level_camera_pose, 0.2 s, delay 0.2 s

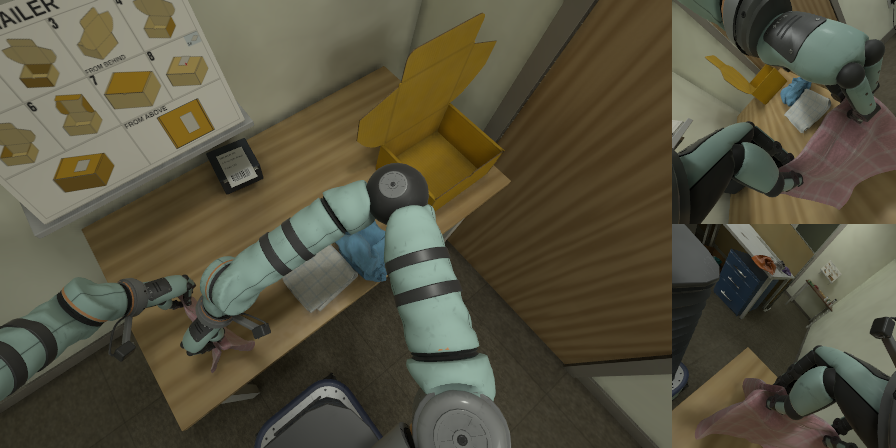R -218 711 75, 0 100 0, -81 0 -59, 1, tips 13 26 105, 18 40 105, 5 39 106. L -280 710 159, 0 100 0, -76 0 -65, 1, tips 14 -25 105, 21 -37 104, 4 -40 105. Base. Camera 897, 3 91 42, 100 -3 0
R446678269500600500419500441001t500500500i500500500m500500500 L430677290500600500424500435001t500500500i500500500m500500500 B500500500

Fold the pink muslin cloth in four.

R443678267489599492419487442000t502518494i499490496m500494497 L428678288492599493425490434000t501483495i495507497m499503498
